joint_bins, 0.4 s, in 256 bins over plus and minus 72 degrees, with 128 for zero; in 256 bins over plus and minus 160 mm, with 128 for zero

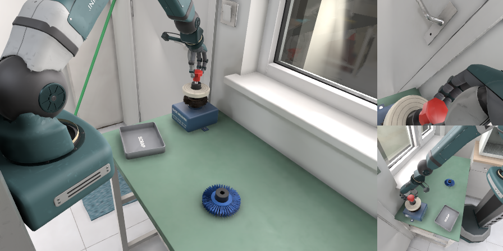R joints -8 42 92 10 0, 700 110 219, 0 0 -100, 99 15 0, 39, tips 16 20 124, 21 74 125, 4 73 125. Torso joints 711. Camera -122 -455 625, 68 49 -55, 60 -80 3

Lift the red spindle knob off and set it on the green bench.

128 126 128 130 128 62 128 128 128 128 128 128 128 128 128 128
